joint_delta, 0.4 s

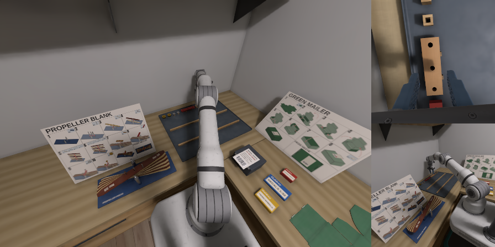R joints 25 63 43 -6 72 64, 730 -342 63, 0 -12 -99, -100 -5 0, 40. Torso joints 427. Base. Camera -2 117 660, 64 -28 -71, -40 -92 0

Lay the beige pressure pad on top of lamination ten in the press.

R500512499500489502500 B500500500
